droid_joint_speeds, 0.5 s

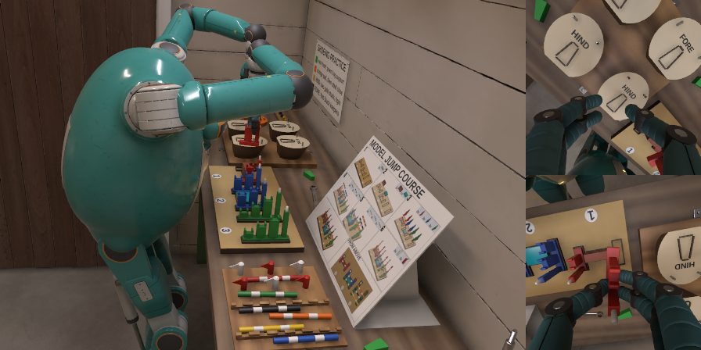R joints 107 12 -67 93 96 -96 20, 303 144 173, 0 -1 -100, 12 99 -1, 5, tips 0 -11 145, 12 13 146, -12 10 147. L joints 88 103 -68 132 -72 86 4, 316 333 189, 1 0 -100, 70 -72 1, 28, tips 0 23 145, 12 -22 146, -12 -22 147. Torso joints 478. Base. Camera 59 -1272 685, 18 89 -42, 98 -16 9

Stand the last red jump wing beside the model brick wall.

[-0.16, -0.14, -0.24, -0.09, -0.21, 0.21, -0.24, 1.00, 0.000, 0.000, 0.000, 0.000, 0.000, 0.000, 0.000, 0.000, 0.000, -0.01, 0.00, 0.00, 0.00, 0.00, 0.00, 0.00, 0.78, 0.000, 0.000, 0.000, 0.000, 0.000, 0.000, 0.000, 0.000, 0.000, 0.001, 0.000, 0.000, 0.000]
